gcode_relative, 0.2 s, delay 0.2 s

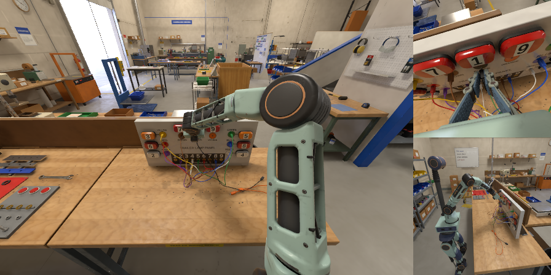R 674 193 280, 70 -1 -71, 1 -100 1, 13. Base. Head 0 34. Camera 9 135 728, 83 0 -56, 0 -100 0

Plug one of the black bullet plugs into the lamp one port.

G91 G1 X7.0 Y0.2 Z0.6 A0.0 B0.0 C0.0 S0.0
M100 (base) -0.3 -0.1 0.0
